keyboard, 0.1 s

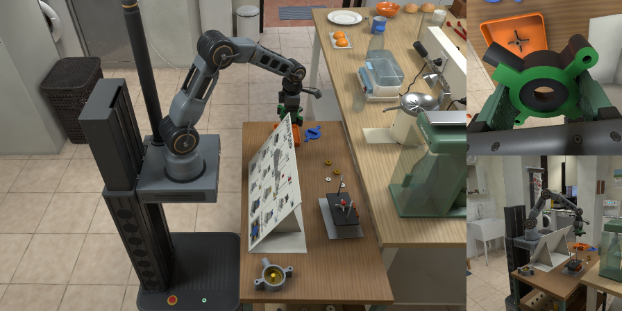R 190 897 1186, 0 100 1, 0 1 -100, 71. Base. Camera 1964, -3 69 73, 100 4 0

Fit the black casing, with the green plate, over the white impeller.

> d17 r16 s12 q3 x10
